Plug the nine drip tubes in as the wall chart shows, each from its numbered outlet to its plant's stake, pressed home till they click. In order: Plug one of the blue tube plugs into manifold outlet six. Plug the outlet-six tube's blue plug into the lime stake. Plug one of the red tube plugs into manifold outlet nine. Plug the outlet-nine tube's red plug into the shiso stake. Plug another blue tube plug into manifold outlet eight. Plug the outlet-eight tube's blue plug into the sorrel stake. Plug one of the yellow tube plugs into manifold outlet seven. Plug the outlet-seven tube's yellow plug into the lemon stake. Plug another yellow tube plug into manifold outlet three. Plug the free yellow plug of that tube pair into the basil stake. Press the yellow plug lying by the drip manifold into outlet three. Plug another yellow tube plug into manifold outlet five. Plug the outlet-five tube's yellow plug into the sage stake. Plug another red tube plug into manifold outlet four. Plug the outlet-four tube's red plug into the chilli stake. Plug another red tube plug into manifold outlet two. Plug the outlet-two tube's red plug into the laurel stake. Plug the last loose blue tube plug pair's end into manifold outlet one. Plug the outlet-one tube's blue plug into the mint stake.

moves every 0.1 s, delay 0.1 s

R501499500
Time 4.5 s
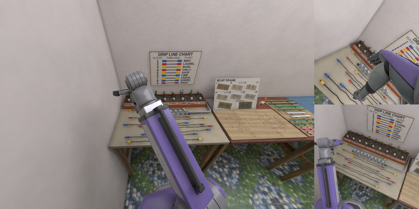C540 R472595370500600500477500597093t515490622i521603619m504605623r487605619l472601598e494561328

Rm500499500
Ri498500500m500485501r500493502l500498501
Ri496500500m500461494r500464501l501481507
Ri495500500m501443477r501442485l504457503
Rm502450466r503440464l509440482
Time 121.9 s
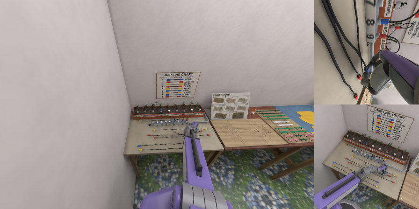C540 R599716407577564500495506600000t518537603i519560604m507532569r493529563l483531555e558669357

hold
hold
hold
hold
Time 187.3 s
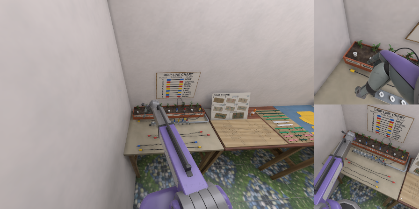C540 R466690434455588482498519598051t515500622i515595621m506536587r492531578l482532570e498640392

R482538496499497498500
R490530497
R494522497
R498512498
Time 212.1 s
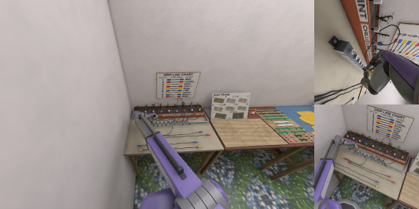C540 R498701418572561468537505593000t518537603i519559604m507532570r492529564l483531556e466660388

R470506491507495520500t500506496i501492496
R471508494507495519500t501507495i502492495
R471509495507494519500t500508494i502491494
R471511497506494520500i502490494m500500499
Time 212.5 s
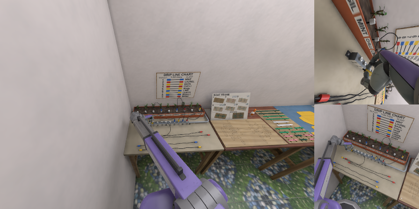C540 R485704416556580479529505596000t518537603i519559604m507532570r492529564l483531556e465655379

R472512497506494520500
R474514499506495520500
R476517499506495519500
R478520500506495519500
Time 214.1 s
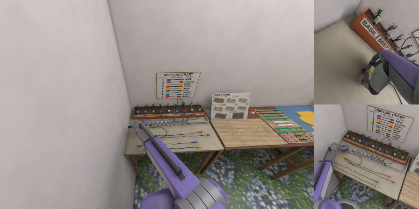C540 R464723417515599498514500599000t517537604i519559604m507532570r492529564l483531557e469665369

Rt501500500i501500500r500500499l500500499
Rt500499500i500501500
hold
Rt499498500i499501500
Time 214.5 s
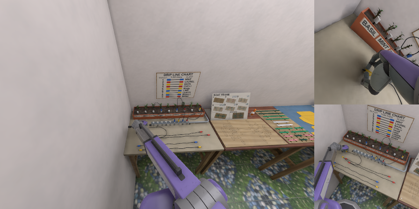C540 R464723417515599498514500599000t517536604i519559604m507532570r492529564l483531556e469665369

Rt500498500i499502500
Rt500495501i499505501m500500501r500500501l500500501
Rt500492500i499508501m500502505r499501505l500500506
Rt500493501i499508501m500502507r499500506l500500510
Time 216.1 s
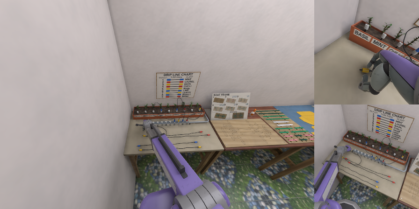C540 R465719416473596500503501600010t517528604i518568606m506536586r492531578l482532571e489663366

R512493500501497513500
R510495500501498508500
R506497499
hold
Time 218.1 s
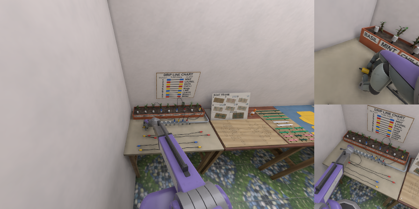C540 R466724420468594487464500593010t517528604i518568606m506536586r492531578l482532571e502669379

R500507499
hold
Rt500503500i500497500
Rt500504500i500496500
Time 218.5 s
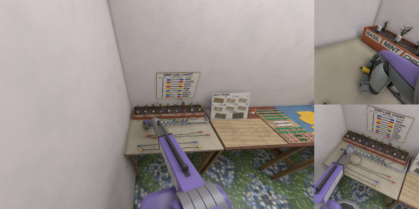C540 R466725421468594487462499593009t517528604i518567604m506536586r492531578l482532571e502670380

hold
Rt500503501i500496501
hold
Rt500502501i501496500
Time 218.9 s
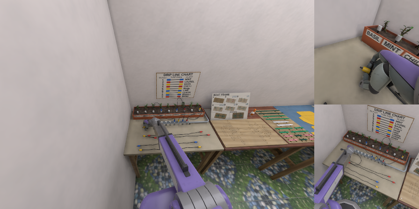C540 R466725421468594487462500593003t518531603i518563604m506536586r492531578l482532571e502671380

Rt500503501i501496500
Ri500496500
Rt499502501i499500501
Rt500507497i501493496m500499498r500500498l501500499
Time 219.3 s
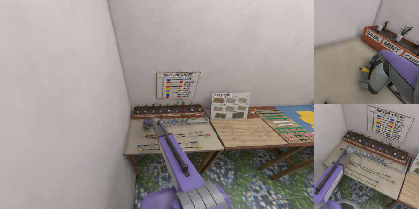C540 R466725420468594487462500593000t518533603i519559604m506536586r492531578l482532571e502670380

Rt501515492i503485490m500498496r500499496l501499497
Rt502521487i505480484m500498496l502499496
Rm500498496r500499496l502499496
Rt502522486i505480484m500498496r500499496l502500496
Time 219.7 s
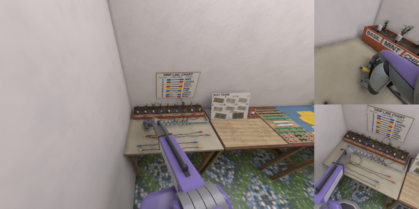C540 R466725420468594487462500593000t519535603i519557603m506534583r492530575l483531567e502671380

Ri505480485m500499496r500499496l501499496
Rm500499496r500499496l501499496
Rm500499496r500499496l501499496
Rm500499496r500499496
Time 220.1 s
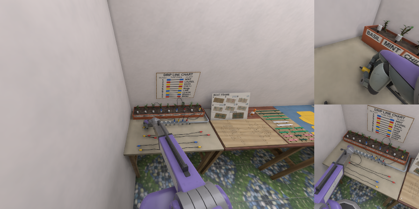C540 R466725420468594487462500593000t519536603i519558603m507533578r492529571l484530562e502671380

R500499500t501521485m500499496r500499496
R500495500m500499496r500499496l500501499
R501489500
R502484500500500499500t501518487i504483487m500500497r500500497l500501499
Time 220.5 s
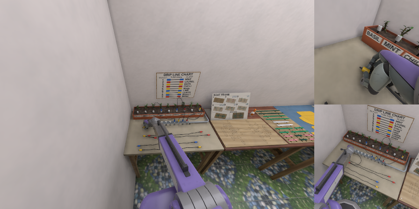C540 R466724420468594487462500593000t519536604i519558603m507532573r492528567l484530559e502670380

R503479500501501496500t500513490i503486491m500500497r500500496l500500498
R504475500502501493500t500509493i502490494m500500497l500500498
R506467501502502489500l500501499
R507462501502502486500m500501499r499501498
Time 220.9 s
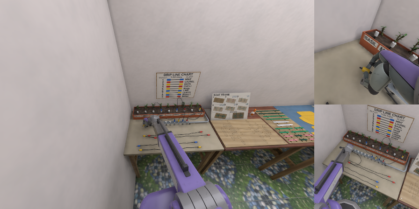C540 R468715420476596489464502593000t519536604i519559604m507532569r493528564l483530556e500660378

R509454502503502483500t500510493i503487493m500501500
R512449502504502480500t500513491i503485490l501500501
R514446502505503478500t501515490i504483489
R516446503505503478500t501517488i504482487
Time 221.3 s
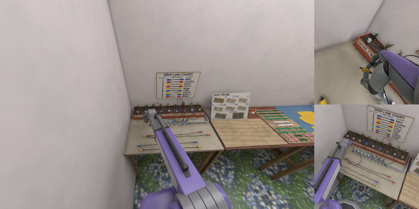C540 R472699421496600493467506594000t518536604i519559604m507532569r492528563l483531556e495646377

R518447503504503478500t502519486i505480485
R521448504504503478500t502521484i505479483
R524451505504503478500
R528454505504503478500
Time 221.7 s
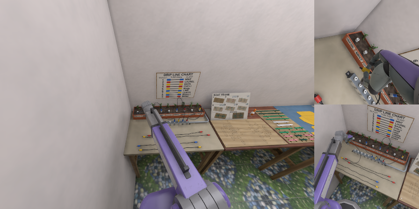C540 R480679423524597498473509596000t518536604i519558604m507532569r492528563l483531556e489628375

R534459507504503477500
R540466508504503477500
R545482509504503478500
R548497509504503477500
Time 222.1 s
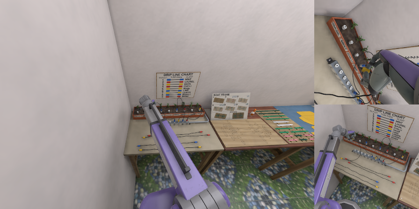C540 R494664426551586501479511597000t518537604i519558604m507532569r492528563l483531556e487618376

R544518508504503477500
R536534507504503477500
R526547505504503478500
R517554503504503478500
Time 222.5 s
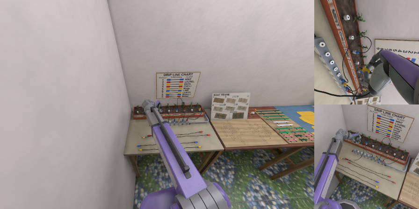C540 R510671429573568502487511599000t518537604i519558604m507532569r492528563l483531556e489627377

R510558502504502478500
R506558501504502478500
R503552500504502481500
R501546499503502484500
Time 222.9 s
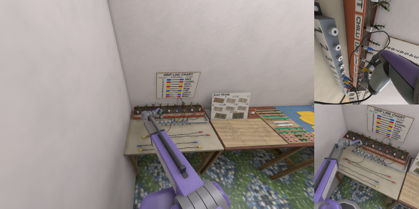C540 R515692430590544502493508599000t518537604i519558604m507532569r492528563l483531556e484654379

R501535499502501490500
R501526500
R501513499500500499500t502521483i505479484
R501505499t502519484i504481486
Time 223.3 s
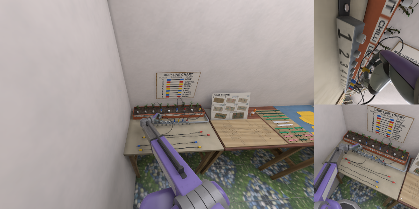C540 R515705430594533502495506600000t518537604i519558604m507532569r492528563l483531556e480673380

Rt501516488i503484490l501500500
Rt500511491i502488493m500500499r500500498l500500499
Rt500510492i502490494r500500499
Ri501489493l501500501
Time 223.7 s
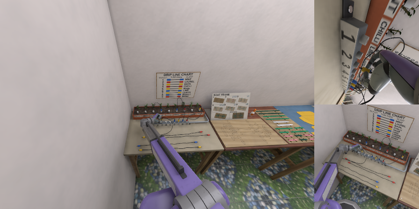C540 R515705430594533502495507600000t518537604i522559605m507532569r492528563l483531555e480674380

Rm500500501
hold
hold
hold
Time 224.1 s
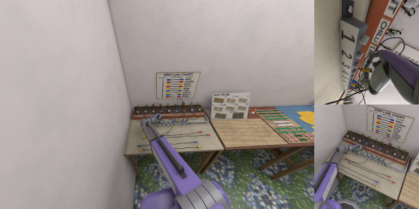C540 R515705430594533502495507600000t517536605i525558604m507532570r492528563l483531556e480674380

hold
Rt503511492i496490495
R501499500502500499500
R500499501508500498500
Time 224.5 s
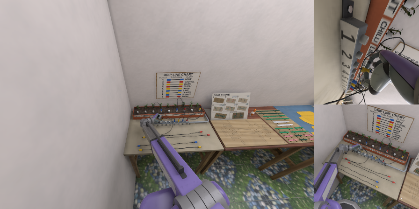C540 R515705430594533502495507600000t517536605i520558604m507532570r492528563l483531556e480674380

R500500502513501496500
R500500502515501496500
R501500502512500496500
R501502500507500498500t501510492i502490494
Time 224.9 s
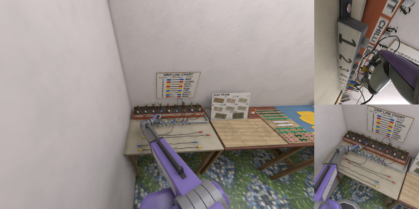C540 R515705431596528506496491600000t519536604i519559605m507532570r492528563l483531556e479679379

R501504499
R501504499
R501504499
R501503498
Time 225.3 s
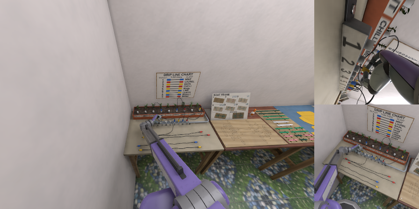C540 R515707431596526507496487599000t519536604i519559605m507532570r492528563l483531556e478683379

R500502497
R500501496t501512491i503487492
R500502496t500514490i503485490
R501504497t500517488i504483488
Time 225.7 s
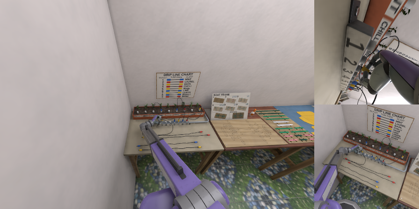C540 R514708430596526507496487599000t520536604i519559605m507532570r492528563l483531556e478684378

R501505498t500519486i504481487
R501506498t501521484i505480485
R501506498t501521483i505479484
R501507498
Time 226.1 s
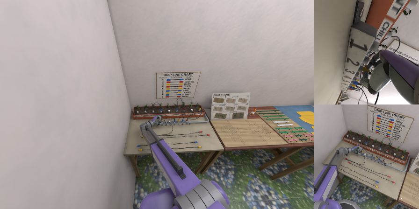C540 R514709430596526507496486599000t520537604i519559604m507532570r492528563l483531556e478685378

R501508498
Rt502520485i506478482
R502506497
hold
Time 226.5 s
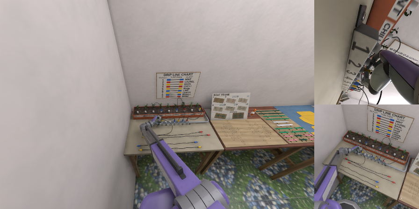C540 R514710431596526507496486599000t517538604i519559604m507532570r492528563l483531556e478686378

hold
hold
R502501497
R502498497t502516488i504482487l500500501
Rt500506496i501493496
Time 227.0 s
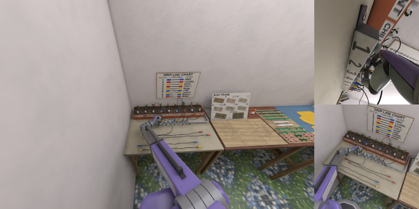C540 R514710430596526507496487599000t517538604i519559604m507532570r492528563l483531556e478686378

Rt500500499i500501500r500500499l501500500
Rt500500499r501500500l501500500
Rt500499500i499502501r499500500
Ri500502500r499500500
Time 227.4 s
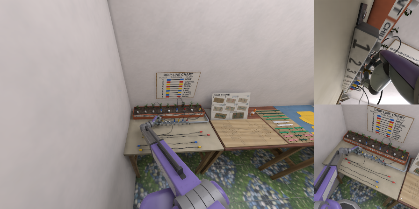C540 R515710430596526507496487599000t517537604i519560604m507532570r493528563l483531556e478686378

Rt500496501i499503501m500500503r499500502l500500502
Rt500493500i499506501r500499505l500500505
Rt500491501i499508501m500502510r500501509l500500510
Ri499506500m500501507r500501507l500500506
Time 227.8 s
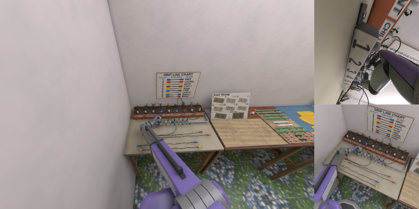C540 R515710430596526507496487599000t517533605i518563605m507532572r492528566l483531558e478686378

Rt500496500m500501505l500501508
Rt500499499m500501506r499501503
Rr499501503l500501505
Rr500501502
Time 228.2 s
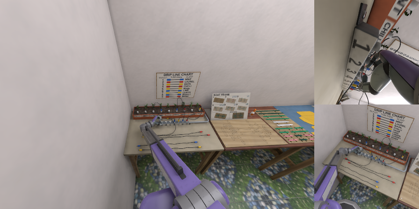C540 R515710430596526507496487599011t517526605i517569605m507534582r492530575l482531567e478686378

Rm499501503r500501502l500501502
Rm499501502l500501502
Rm500501502
Rm500502501
R497494499500500501500
R489485498500500503500m500501501
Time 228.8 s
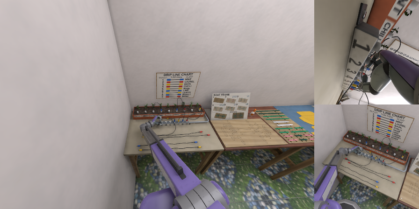C540 R515710430596526507496487599012t517526604i517570606m506536586r492531578l482532570e478686378

R483474497499499508500
R480464495499499514500
R479459489499499519500
R478462480499499522500
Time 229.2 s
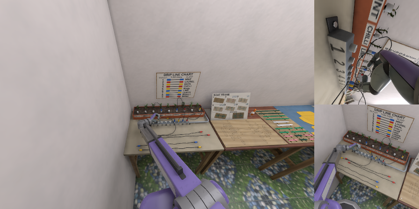C540 R508700428592538508497488599012t517526604i517570605m506536587r492531578l482532570e475675376

R476470472498499522500
R474479467498499522500
R472487465498499522500
R472492464498500522500
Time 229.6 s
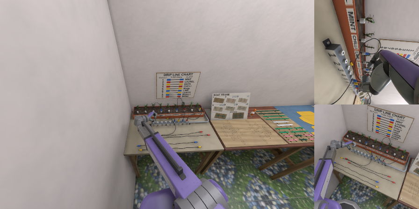C540 R497690418577563508499489599012t517526604i517570605m506536587r492531578l482532570e474654367

R471494464498500522500
R472496464498500522500
R473497465498499521500
R476498467498499519500
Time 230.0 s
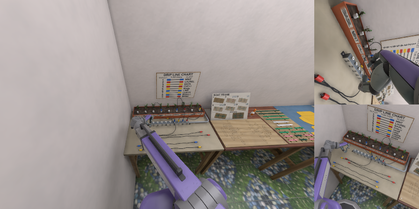C540 R485689404556583507501491600012t517526604i517570605m506536587r492531578l482532570e473644354

R479498473499500514500
R483500479
R489501486
R495501493
